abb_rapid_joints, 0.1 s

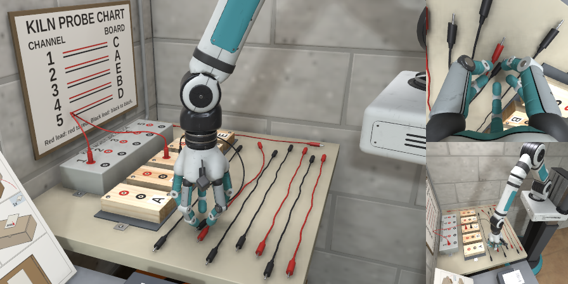R joints -37 40 115 1 25 55, 430 280 30, -1 0 -100, 95 -32 -1, 34, tips 0 -25 146, 24 -8 147, 15 20 147, -15 20 146, -24 -8 147. Torso joints 767. Base. Camera 34 858 468, 50 -78 -38, -84 -54 0
MoveAbsJ [-36.9,39.5,115.2,0.6,25.4,54.9], vmax, fine, tool0;
g_MoveTo 34.3;
Set_thumb [0.0,-24.9,146.1];
Set_index [24.3,-7.8,147.0];
Set_middle [14.9,20.4,146.7];
Set_ring [-15.1,20.3,146.5];
Set_little [-24.2,-7.5,146.9];
Set_torso [767.0];
Set_base [0.0,0.0,0.0];

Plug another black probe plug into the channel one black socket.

MoveAbsJ [-37.2,41.0,114.9,0.8,24.0,55.0], vmax, fine, tool0;
g_MoveTo 34.2;
Set_thumb [0.0,-24.8,146.1];
Set_index [24.2,-7.8,147.0];
Set_middle [14.9,20.3,146.7];
Set_ring [-15.0,20.0,146.3];
Set_little [-24.6,-7.6,146.2];
Set_base [-0.1,0.2,0.0];
